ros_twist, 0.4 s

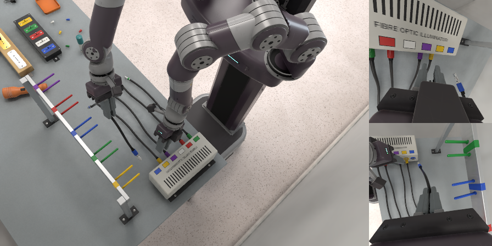R 525 -75 287, 24 37 -90, 97 0 26, 7. L 431 75 115, 40 12 -91, 91 0 41, 20. Base. Camera 695 337 1185, -33 -24 -91, -74 67 9

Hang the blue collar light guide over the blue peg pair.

right_twist: {linear: {x: 0.125, y: 0.000, z: 0.117}, angular: {x: 0.00, y: -0.01, z: 0.00}}
right_gripper: {position: 0.000}
left_twist: {linear: {x: 0.000, y: 0.000, z: 0.000}, angular: {x: 0.00, y: 0.00, z: 0.00}}
left_gripper: {position: 0.020}
cmd_vel: {linear: {x: 0.000, y: 0.000}, angular: {z: 0.000}}
